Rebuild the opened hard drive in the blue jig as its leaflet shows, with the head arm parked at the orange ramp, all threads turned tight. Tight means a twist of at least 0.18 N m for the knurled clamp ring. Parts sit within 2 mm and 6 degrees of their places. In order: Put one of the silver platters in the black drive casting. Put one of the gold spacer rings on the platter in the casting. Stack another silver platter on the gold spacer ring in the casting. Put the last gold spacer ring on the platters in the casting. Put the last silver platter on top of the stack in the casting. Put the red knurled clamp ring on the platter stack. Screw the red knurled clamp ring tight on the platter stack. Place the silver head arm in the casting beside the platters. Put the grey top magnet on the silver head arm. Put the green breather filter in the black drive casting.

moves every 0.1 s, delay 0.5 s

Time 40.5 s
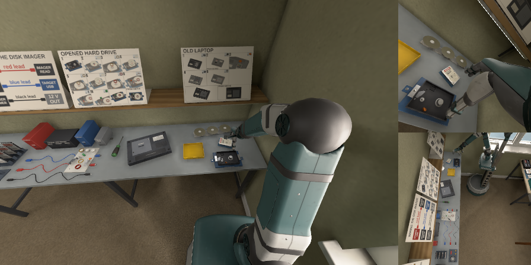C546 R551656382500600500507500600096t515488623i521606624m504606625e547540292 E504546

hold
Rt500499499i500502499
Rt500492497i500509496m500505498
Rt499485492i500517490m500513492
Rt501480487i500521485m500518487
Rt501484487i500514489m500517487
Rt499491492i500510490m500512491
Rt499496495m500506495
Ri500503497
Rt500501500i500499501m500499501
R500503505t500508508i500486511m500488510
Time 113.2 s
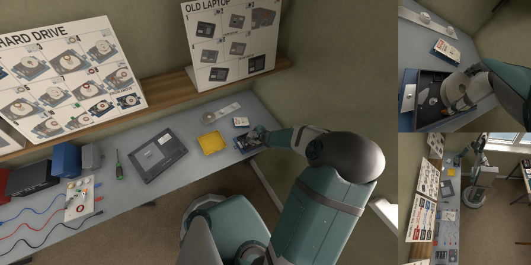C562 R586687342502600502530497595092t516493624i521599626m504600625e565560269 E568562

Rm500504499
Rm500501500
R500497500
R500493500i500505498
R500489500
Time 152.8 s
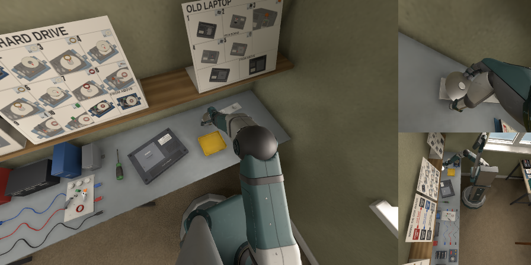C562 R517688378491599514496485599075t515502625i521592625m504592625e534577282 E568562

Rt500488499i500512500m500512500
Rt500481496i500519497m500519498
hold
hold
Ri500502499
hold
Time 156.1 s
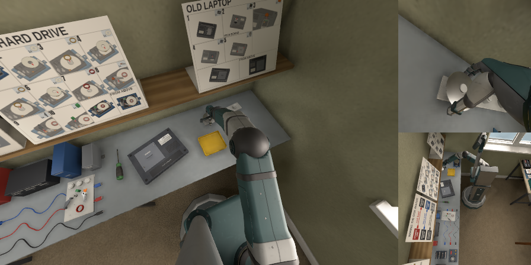C562 R516691381501600503485497599092t515492624i521599625m504599625e533583284 E568562

R500499500
R500498500
hold
R500498499
hold
R500499500
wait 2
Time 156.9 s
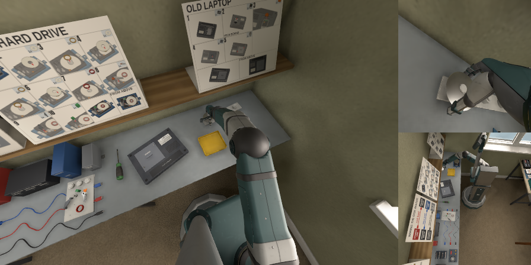C562 R516691381501600503485497599091t515493624i521598625m504600625e533583284 E568562

R500498500
R500495499
R502490499
R505485497
R515484491500502500500
R527486484500504500500
R538489478500506500500
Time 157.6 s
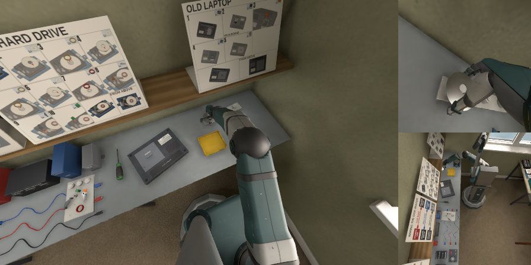C562 R516690381501600503485497599091t515493624i521598625m504600625e533582284 E568562

R544493474500507500500
R548496473499508500500
R549498473499508500500
R549499472499509500500
R549499472500509500500
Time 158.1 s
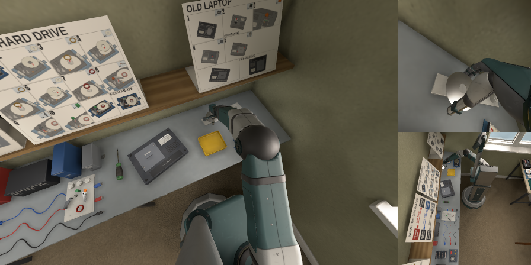C562 R524683376501600503489497599091t515493624i521598625m504600625e538572280 E568562

R549500472500509500500
R549500472499509500500
R549502473499510500500
R550503473500510500500
R549505473500510499500
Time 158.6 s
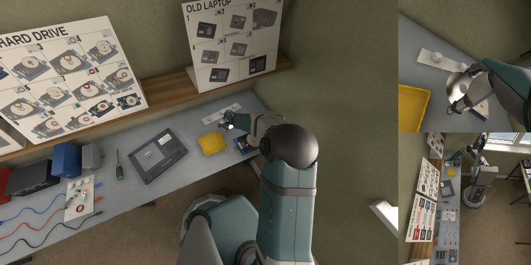C562 R548682362501600503504497600091t515493624i521598625m504600625e548562274 E568562

R546507474499509499500
R536507479499507500500
R525505486500505500500
R514502493500503500500
R506501497
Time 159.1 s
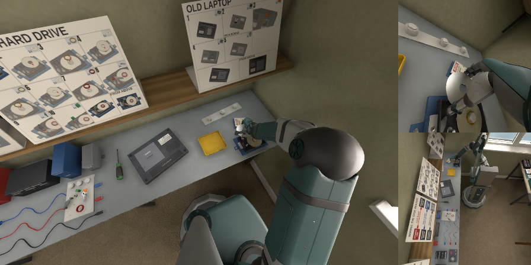C562 R573683348501600503522497598091t515493624i521598625m504600625e560558268 E568562

hold
hold
R500502499500499499500
R500504500
R499505500500499499500
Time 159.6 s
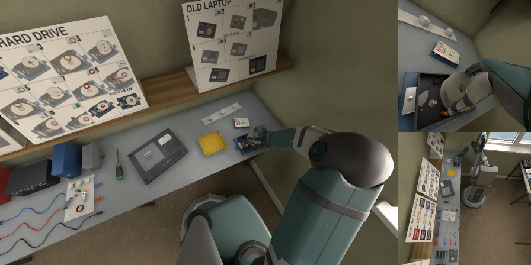C562 R587685340502600502532497595091t515493624i521598625m504600625e565558267 E568562

R499504500499499499500
R500503500
R500501500
hold
hold
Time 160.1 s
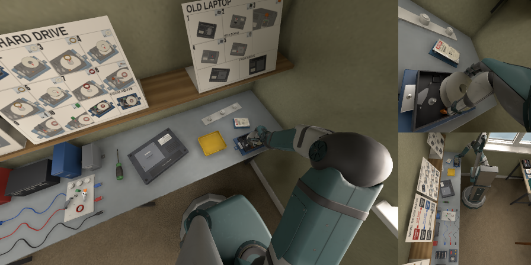C562 R587687340503600502531497595091t515493624i521598625m504600625e565559268 E568562

Rt500502500i500499500
Rt500501500i500499500m500499500
Rt500498500i500502500m500502500
Rt500496499i500504500m500505500
Rt500492497i500510497m500510498
hold
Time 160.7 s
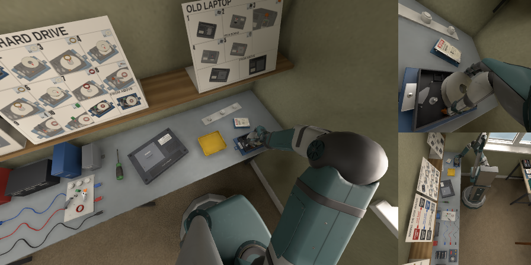C562 R587688340503600501530498595091t515493624i521599625m504600625e566560268 E568562

Rt500496498i500505498m500504499
hold
R500497500
R500493500
R500489500
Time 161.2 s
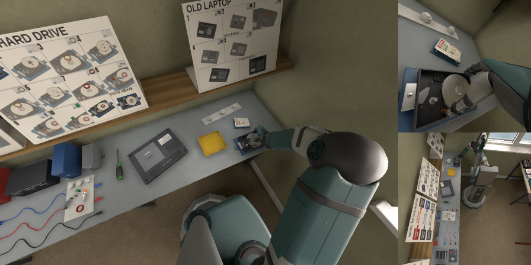C562 R587688340503600501530498595096t516487622i521606624m504607624e566560268 E568562

R500488500500500500500
R500491500
R500495500
hold
hold
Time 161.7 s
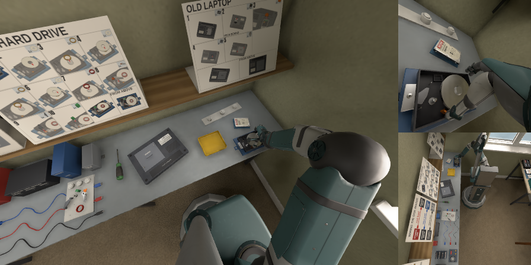C562 R587686340503600501530498595096t515485621i521609623m504609623e565558267 E568562

hold
Rm500499500
Rt500501501i498499501m500485500
Rt500502502i496498501m500453488
Rt500503502i495497501m501441465
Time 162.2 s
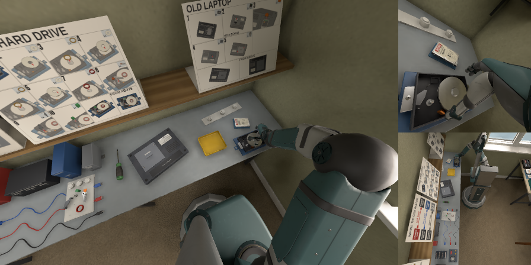C562 R587682340503600501530498595096t515485621i521609623m504609623e565556265 E568562

Ri496497501m502458456
Rm502482466
Rm501495485
Rm501498494
hold
R496500498t500512502i500489502
R488501495500499500500
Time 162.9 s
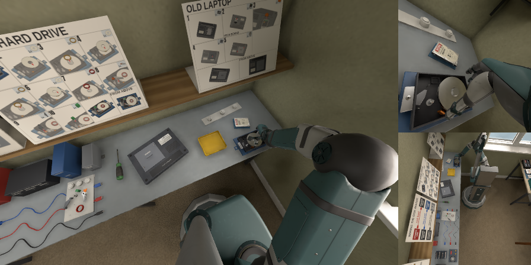C562 R587683340503600501530498595074t515487623i516606624m505546584e565557266 E568562

R477501490500497501500t500512500i500487499
R464502485500495501500t500509496i500489492
R455503482501494502500t500510490i500488486
R452503481501494502500t500512483i500489484
R450503481500493502500t501510486i500497493
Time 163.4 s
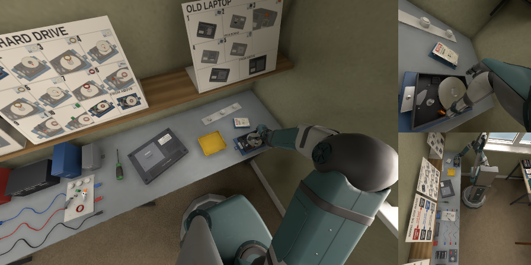C562 R586683340503600501529498596062t515494625i515598626m507544574e564556265 E568562

R449503481499492502500t500504492i501497496
R449503481499492502500t499500500i500500499
R449503481500492502500t499502501i500496498m500500497
R449503481500491502500t500501500i500501500m499500500
R448502480499491502500t500504498i500498499m500500499
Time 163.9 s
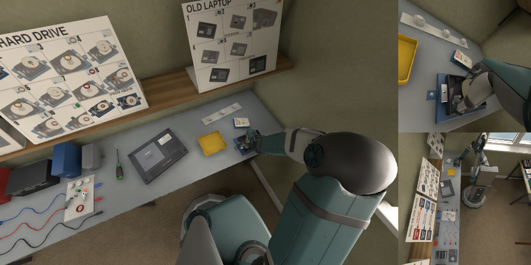C562 R563684330500600503519497598031t516515609i516578609m507543574e554552264 E568562

R448501480499490503500t500499500m500500501
R448500480499490503500t500501500i501496499m500500499
R448501481499490502500t500499499i500501500m500500501
R448502481499489502500
R449504480499489502500
